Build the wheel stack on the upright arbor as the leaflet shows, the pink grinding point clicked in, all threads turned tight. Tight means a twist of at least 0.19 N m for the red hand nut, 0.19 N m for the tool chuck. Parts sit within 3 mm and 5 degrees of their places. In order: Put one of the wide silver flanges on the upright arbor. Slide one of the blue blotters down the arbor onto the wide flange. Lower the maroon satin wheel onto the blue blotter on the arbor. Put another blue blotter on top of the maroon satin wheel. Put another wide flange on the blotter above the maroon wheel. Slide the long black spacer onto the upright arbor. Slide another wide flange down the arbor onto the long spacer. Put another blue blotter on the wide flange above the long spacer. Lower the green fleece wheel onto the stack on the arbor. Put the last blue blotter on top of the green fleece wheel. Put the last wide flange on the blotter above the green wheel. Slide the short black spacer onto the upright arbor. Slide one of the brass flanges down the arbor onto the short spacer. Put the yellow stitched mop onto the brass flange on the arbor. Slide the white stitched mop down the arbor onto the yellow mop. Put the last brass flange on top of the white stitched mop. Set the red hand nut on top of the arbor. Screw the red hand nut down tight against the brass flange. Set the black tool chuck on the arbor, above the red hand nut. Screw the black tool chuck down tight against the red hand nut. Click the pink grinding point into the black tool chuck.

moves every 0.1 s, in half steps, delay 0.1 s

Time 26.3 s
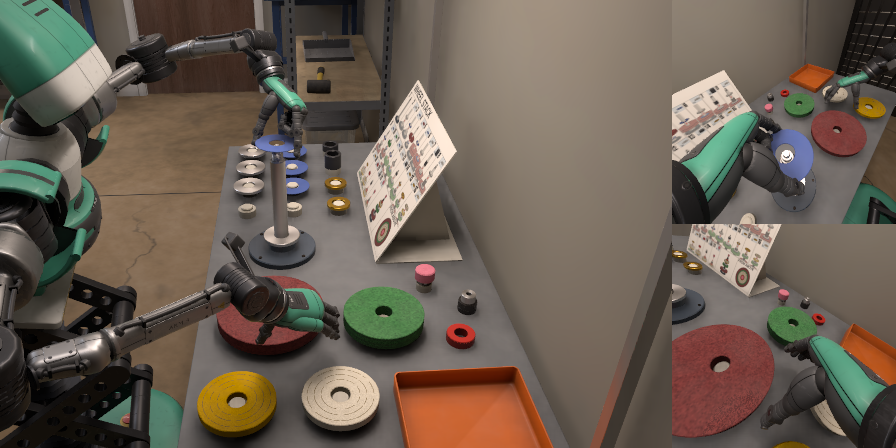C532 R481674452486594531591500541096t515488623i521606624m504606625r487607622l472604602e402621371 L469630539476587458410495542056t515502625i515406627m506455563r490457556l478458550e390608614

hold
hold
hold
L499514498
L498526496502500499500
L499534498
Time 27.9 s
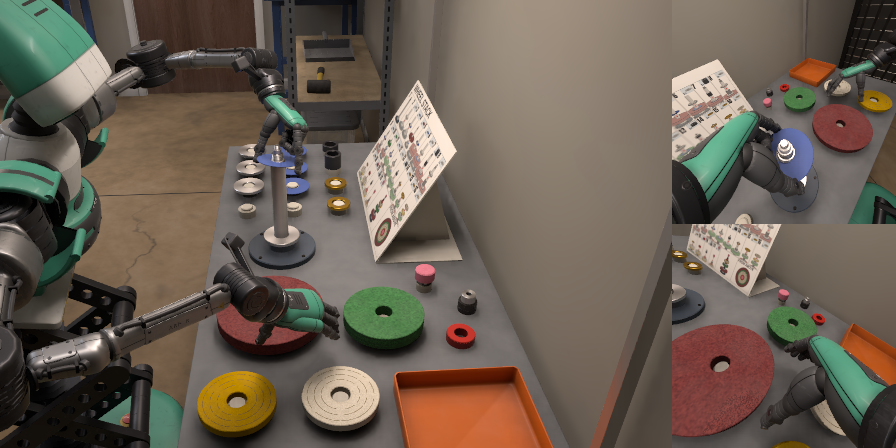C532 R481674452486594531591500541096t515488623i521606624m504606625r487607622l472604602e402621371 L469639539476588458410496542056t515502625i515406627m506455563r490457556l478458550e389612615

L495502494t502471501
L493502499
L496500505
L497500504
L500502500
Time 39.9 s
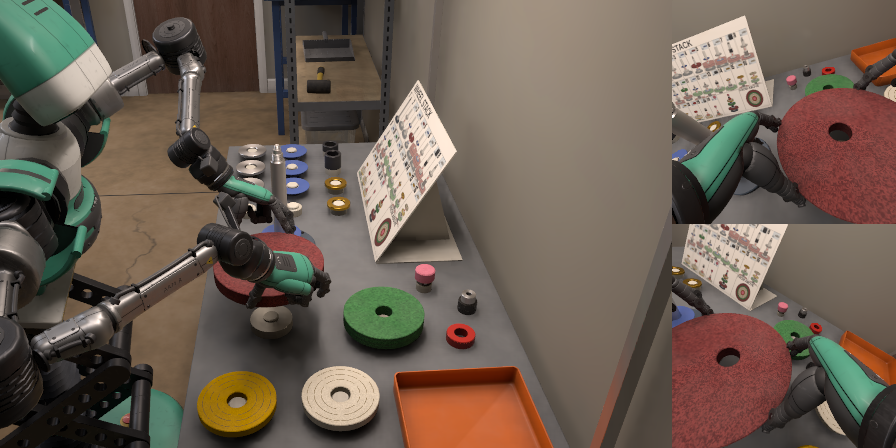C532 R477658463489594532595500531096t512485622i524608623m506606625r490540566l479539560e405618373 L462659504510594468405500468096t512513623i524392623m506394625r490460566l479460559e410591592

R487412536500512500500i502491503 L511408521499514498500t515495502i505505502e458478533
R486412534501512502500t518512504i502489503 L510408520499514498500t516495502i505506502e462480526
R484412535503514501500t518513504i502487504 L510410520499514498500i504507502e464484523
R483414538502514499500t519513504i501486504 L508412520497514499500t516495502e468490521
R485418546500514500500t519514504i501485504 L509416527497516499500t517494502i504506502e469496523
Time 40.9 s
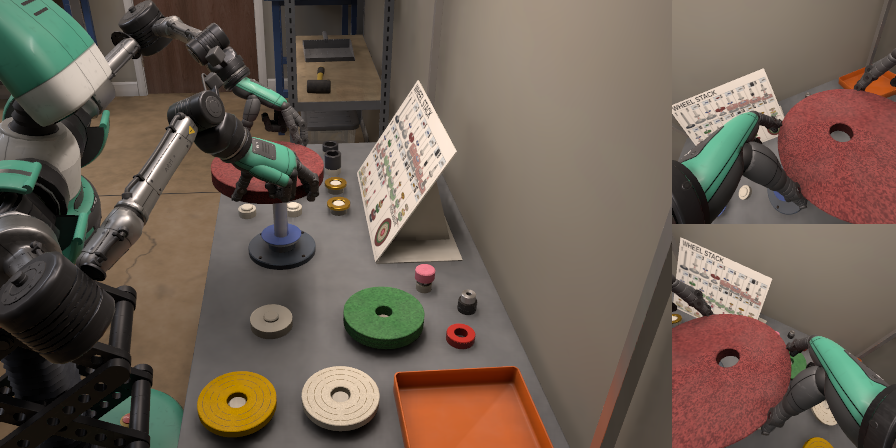C532 R473622481496594534599500512096t513484621i523605624m506606625r490540566l479539560e423604384 L468622524504594467401500488096t514515622i524394624m506394625r490459566l479460559e391589607

R498492598t521520505e555456573 L498490575
R498496598t521521505e552462575 L498494575t518489502
R498496598t521521504 L497496573t518489503i504506502
R498496598 L497498573
R497500587t522521504 L498498562t518489503
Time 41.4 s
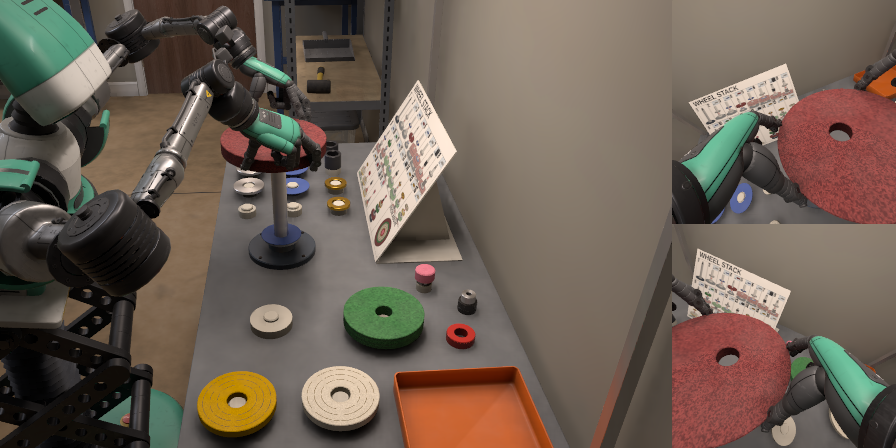C532 R473620503496594533599500512096t514486622i524605624m506606625r490540566l479539560e436594401 L468620547504594466401500488096t514514622i524393624m506394625r490459566l479460559e379596616

R497502573 L498502548499502498500
R499512550 L498512526t518488503
R496520531t522521504 L496520506t518488503i504507502
R497524517t523522504i502486504e505498513 L496524493i504508502
R496524513 L498526487500500500500
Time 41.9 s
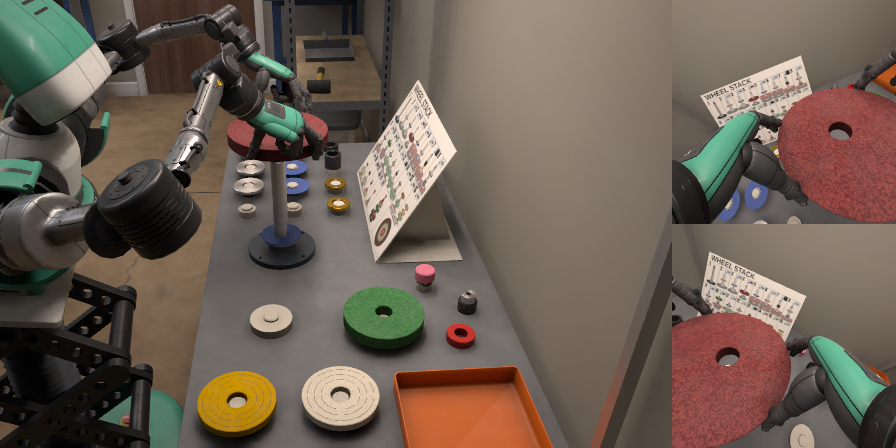C532 R474624517496594533599500512096t514486622i524605624m506606625r490540566l479539560e442592413 L469623561504594466401500489096t515513623i524393624m506394625r490459566l479460559e373602619

R497524511 L497526486i505508502
R497520511 L496520484
R497510511 L496512484t518487503i505507502
Rt523522504
hold
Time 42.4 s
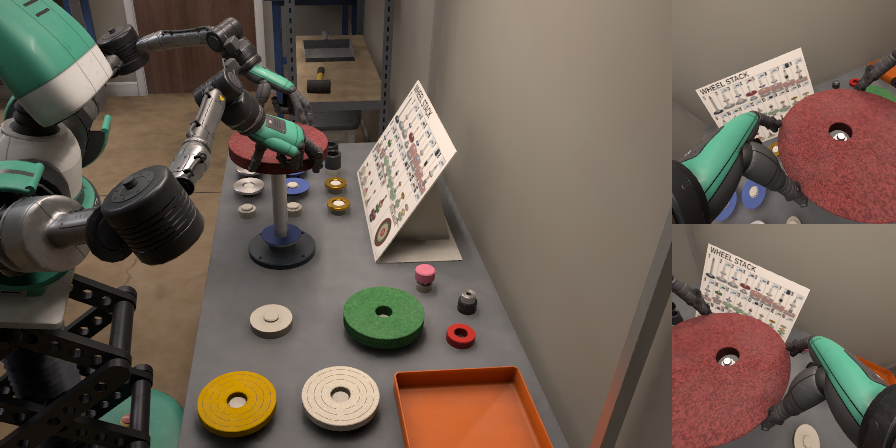C532 R474630518496594533599500512096t514487623i524606624m506606625r490540566l479539560e443594413 L469630561504594466401500489096t515514622i523394624m506394625r490459566l479460559e372605620

R497496511 Lt517486502i506506501
Rt523523504
Rt523523503
Lt519486503i506505501
Rt523523503 Lt520486503i506505501
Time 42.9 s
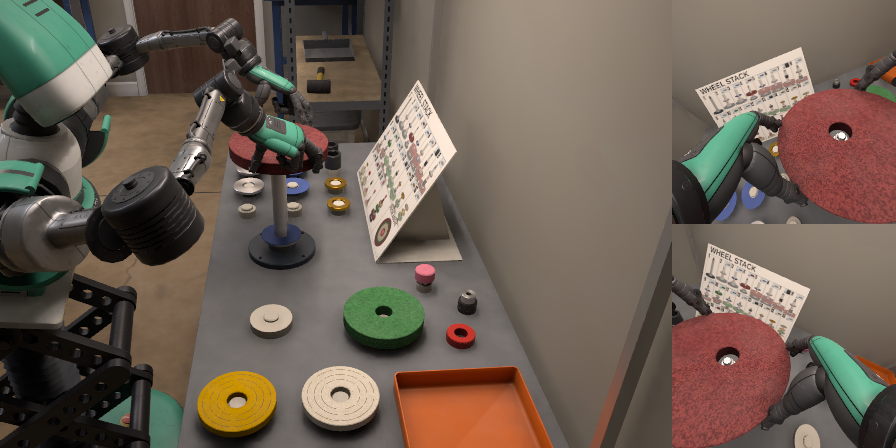C532 R474630518495594533599500512096t514488623i524606624m506606625r490540566l479539560e443594413 L469630561504594466401500488096t515513622i523393624m506394625r490459566l479460559e372605620

Lt520485503i506505501
Li506505501
Rt522523503 Lt519485503
hold
Li506504501
Rt522522504
hold
Lt518485503i507504501
R495500507 L494502485e499492498
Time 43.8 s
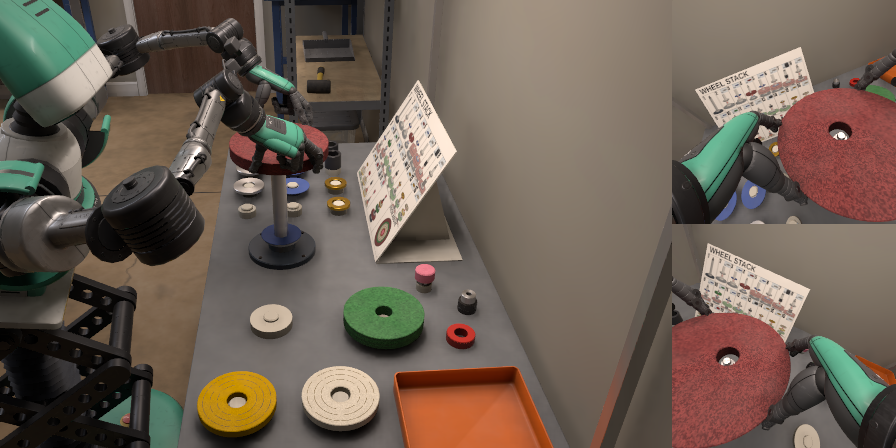C532 R474630518496594533599500512096t513488623i524606624m506606625r490540566l479539560e443594413 L469630561503594466401500489096t515512623i524392623m506394625r490459566l479460559e372605620

R494506505 L493506486t518485503
R492510506 L493508486t517486503i506505501
R493510508t522522503 L493508486t516486503
R496508509 L494510485t515487503
R496508509t522521503 L494508485
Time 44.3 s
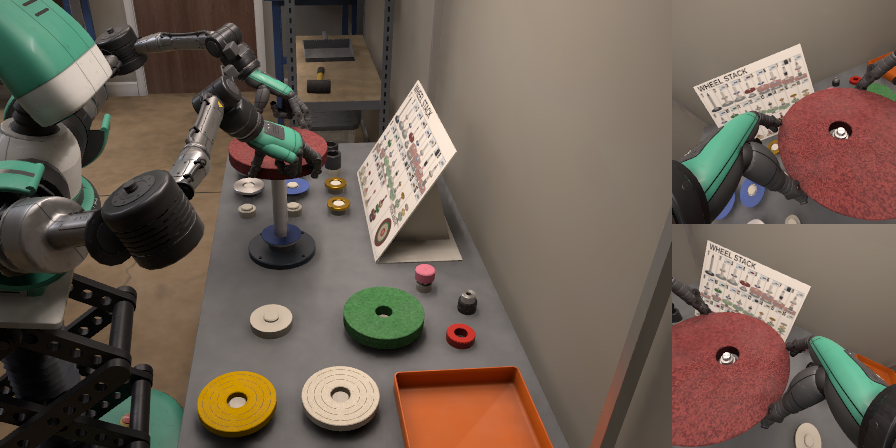C532 R473633517496594533599500512096t515489623i524606624m506606625r490540566l479539560e443595412 L468633561503594466401499489096t516511623i525391623m506394625r490460566l479460559e371605620

R493506508 L494506485i505506501
R493502508t522520503 L493504486
R495500512t521520503 L496502488t515488503
R500498513 L500500491
R504496512t520520503 L503498487i504506502
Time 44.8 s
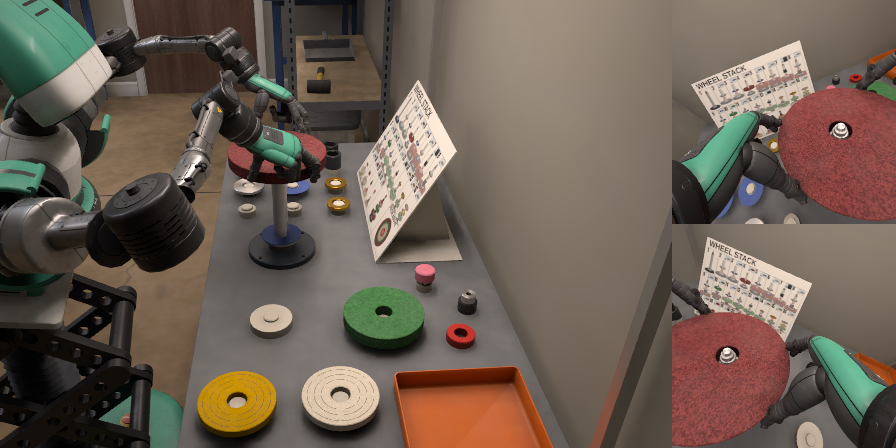C532 R472635517496594533599500512096t515488623i524606624m506606625r490540566l479539560e443596412 L467635562503594466401499489096t516511623i525392623m506394625r490459566l479460559e370606621

R505496509t520520503i501485503 L503498485t515488503i504505501
R501496506i501486503 L502498481i504505501
R497496504 L499498480
R494496505 L494496483t515488503
R494496510t519521504i501487503 L493496486t515488503i504504501
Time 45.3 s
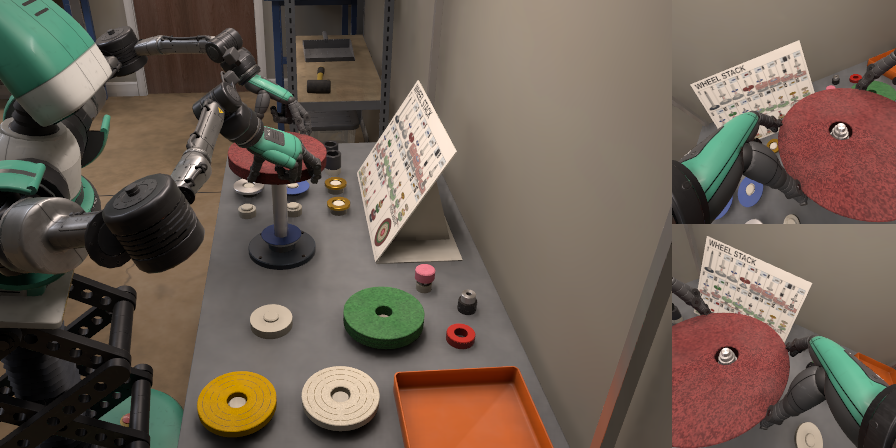C532 R473635517496594533599500512096t516488623i524604625m506606625r490540566l479539560e443596412 L468635561503594466401499489096t515512623i524392624m506394625r490459566l479460559e371606620

R497496511 L495498487
R499498512t519520503 L500500487i504504501
R500500509 L500504487
R500506509t519519503 L500508487
R498524510 L499524485
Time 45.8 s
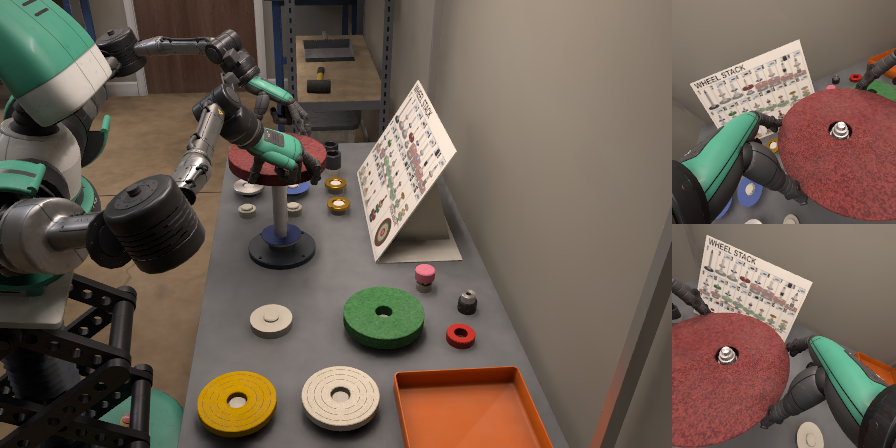C532 R473636517496594533599500512096t515488623i524604625m506606625r490540566l479539560e443596412 L467636561503594466401500489096t515512623i524392623m506394625r490460566l479460559e370606621

R498542510e507508510 L500542487
R500558509e508512507 L500560487t514488502
R500564509t518519504 L498566487
R500572509 L497574486i505503500
R500570509 L500572487
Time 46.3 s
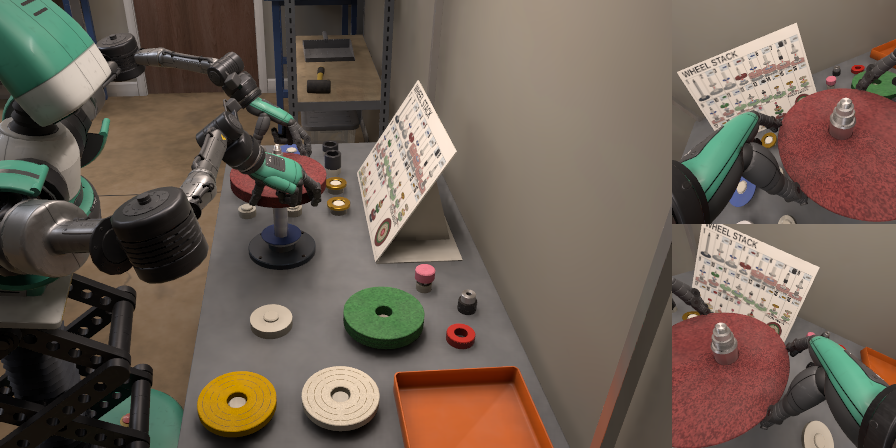C532 R473650517496594533599500512096t515488623i523604625m506606625r490540566l479539560e445600412 L467650561503594466401500489096t515512623i524393624m506394625r490460566l479460559e369610621

R500572509 L500572487t514488503
R500572509e513526516 L500572487i505502500e508508498
R501572511t517519504e513526520 L500574487
R501570511e513530520 L500570487
R501558511e511526517 L500558487t515488503
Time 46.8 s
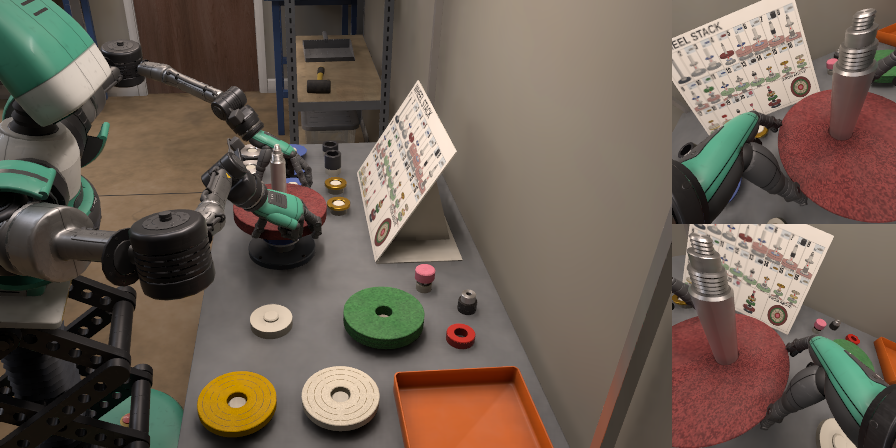C532 R472671517495594533599501512096t515488623i523603625m506606625r490540566l479539560e448610413 L467671561503594466401499489096t515512623i524393624m506394625r490460566l479460559e370615622

R500542509 L500542487
R500530509 L500530487
R500522509 L500522487
Ri502488503 L500512487i506501500
R500500509t517518503
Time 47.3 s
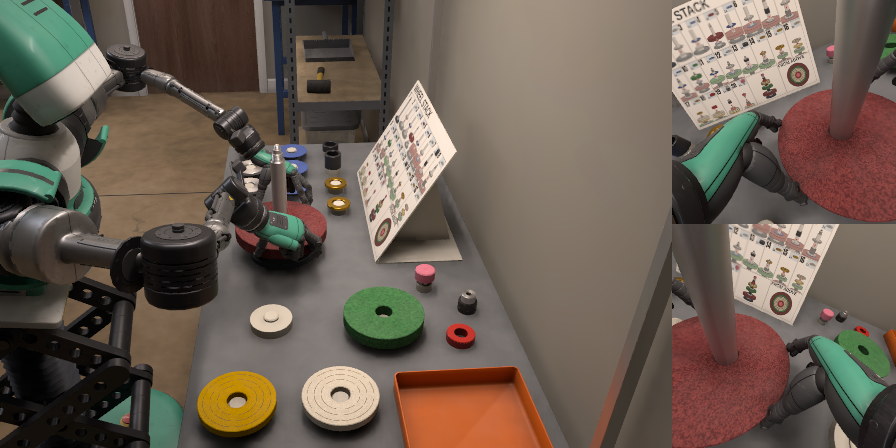C532 R472679517496594534599500512096t515488623i523603625m506606625r490540566l479539560e448614414 L467679561504594466401500489096t515512623i524392623m506394625r490460566l479460559e371616622

R503500501 L498500496
R503500492 L498500505
R503500485 L497500513i504501500
R504498482 L498498514t509489503i502501500
R505498488t509513502 L501498511t506491502
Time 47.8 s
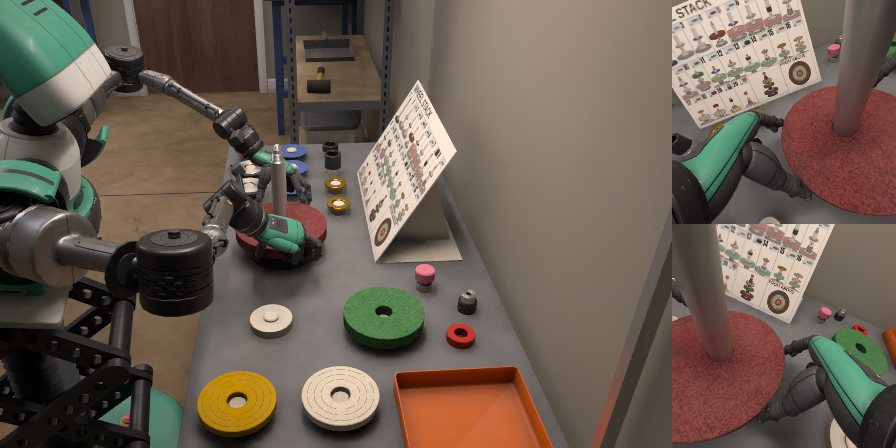C532 R472679514496594534599500512092t523494625i525595627m506606625r490540566l479539560e447614412 L467679563504594466401500489096t524509624i528394624m506394625r490460566l479460559e370617622

Rt506508501i499504499 Lt502494501i500497498
Rt504504501i499512497 L503498501t502497500i496497499
Rt501502501i499513497 Lt498498500
Rt500501501 Lt497500500i497498499
Rt499500500 Lt495501500
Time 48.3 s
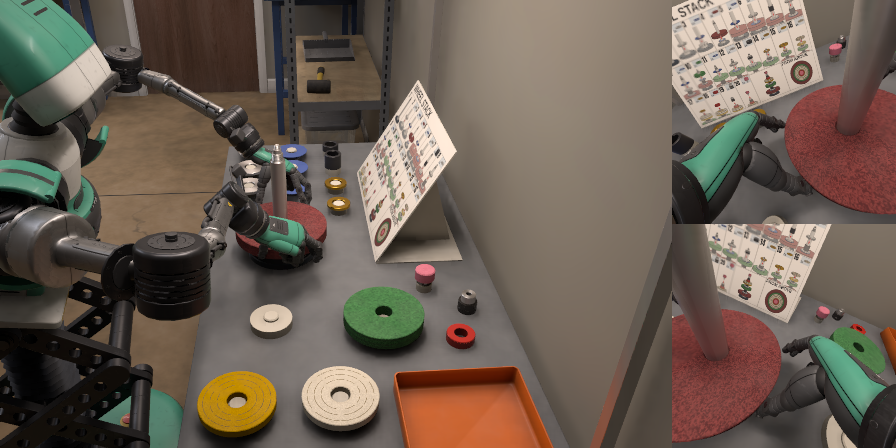C532 R473679513496594534599500512095t525496626i524604625m506606625r490540566l479539560e447614410 L467679564503594466401500489096t524506625i525396625m506394625r490460566l479460559e369617622

Rt499498500 Lt496502499
Rt498497499 Lt494504499i500496499
Rt496496499 Lt495505498
Rt494496499
Rt494496499
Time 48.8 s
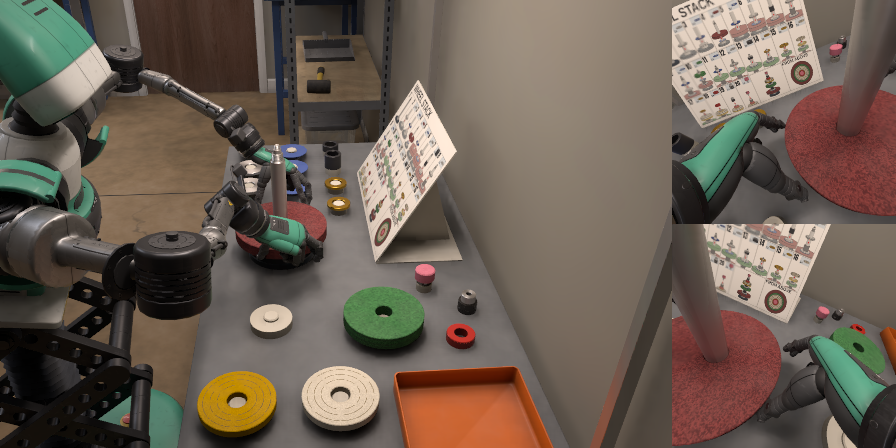C532 R473679513496594534599500511096t520491624i524606624m506606625r490540566l479539560e447614410 L467679564504594466401500489096t516511623i524395625m506394625r490460566l479460559e369617622

Rt496496499
Lt499501500
hold
hold
Rt499500500
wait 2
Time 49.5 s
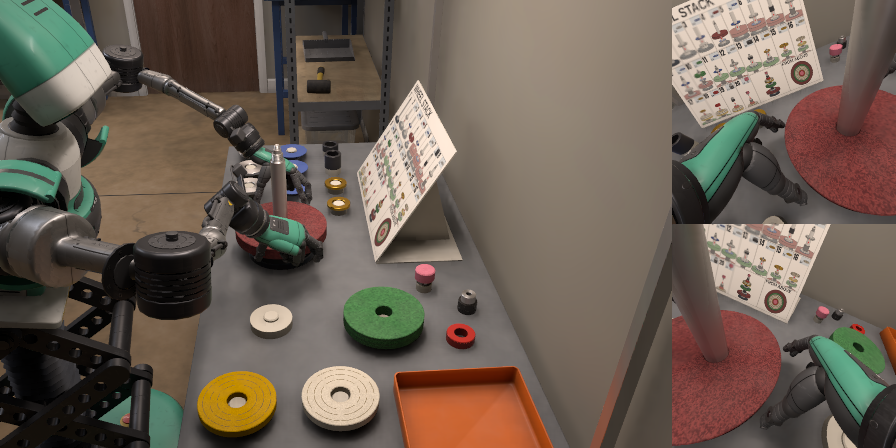C532 R473679513496594534599500511096t515488623i524606624m506606625r490540566l479539560e447614410 L467679564504594466401500489096t515513623i524395625m506394625r490460566l479460559e369617622

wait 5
R504482491 L500486509
R511466478e486480478 L499470521
R530458458500498500500e475474459 L502464539500502500500
R548462440500494500500 L506468555498506501500
R565472429500490500500 L511480566495518503500
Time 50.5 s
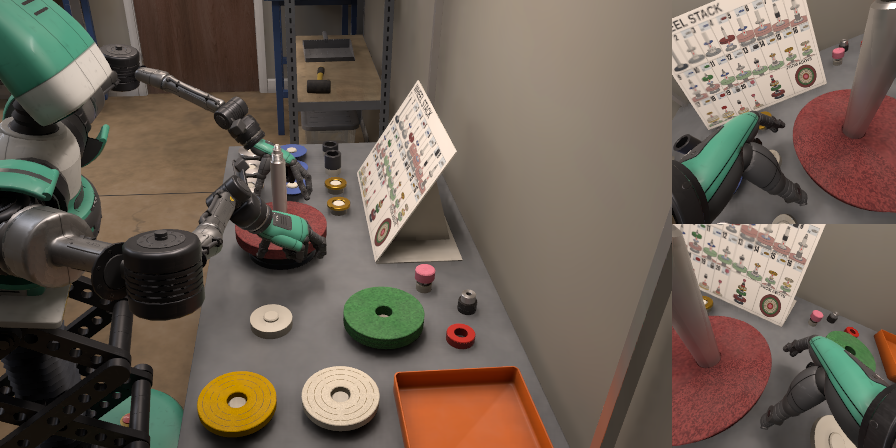C532 R476674509496594534599500512096t515488623i524605624m506606625r490540566l479539560e444611406 L467674569503594466401500490096t515513623i524395625m506394625r490460566l479460559e366616622

R574484426500486500500 L516490570493528504500
R581494425500486500500 L520496578491532505500
R582498427500486500500 L520500582491534505500
R580498428500486500500e483504480 L520504587491534505500
R579498426500486500500e489502488 L520506587491534505500
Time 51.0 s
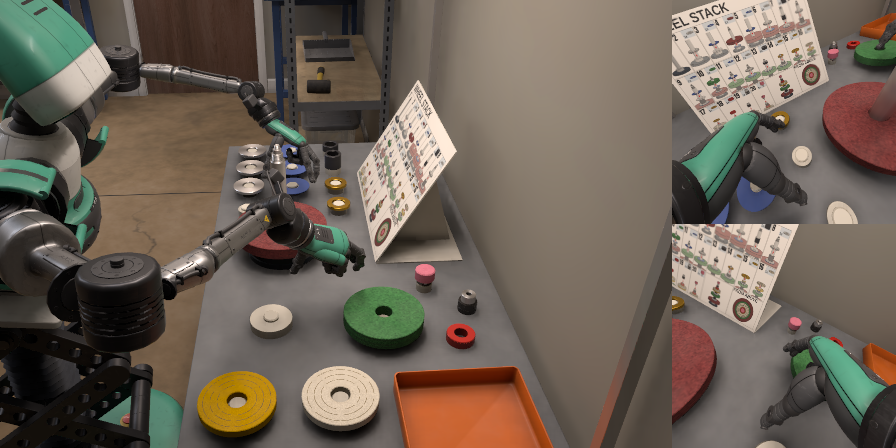C532 R495670490492594533597500523096t515488623i524605624m506606625r490540566l479539560e435612393 L471672588492592461401496512096t515513623i524395625m506394625r490460566l479460559e368617622

R579498426500488500500e495504494 L521506579490534503500
R579500426500488500500e499510498 L518506570490532503500
R577500427501486497500e508512507 L514506562495524503500
R577500427501484497500 L513508556496514502500
R574500433499486498500 L507516535498506501500
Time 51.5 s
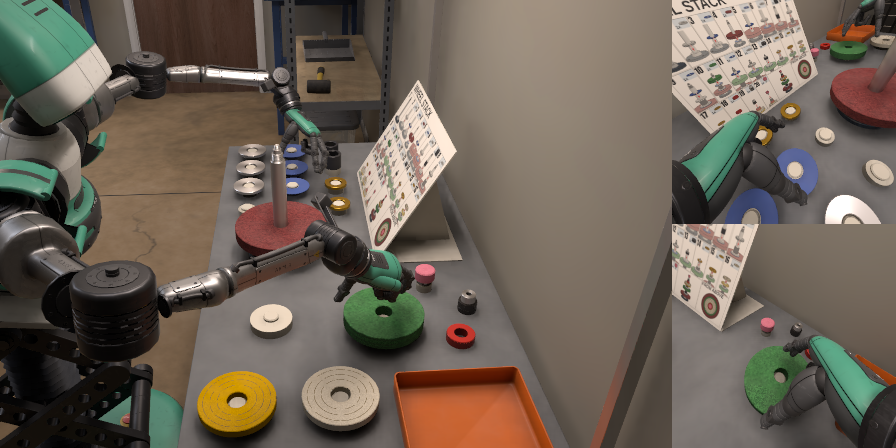C532 R516670471488594532594501534096t515488623i524605624m506606625r490540566l479539560e434614392 L475673607477588458408495540096t515512623i524395625m506394625r490460566l479460559e385620617

R564506440500490500500 L497524513
R541514461 L496516502
R518522482499498498500
R504516495
R500506500
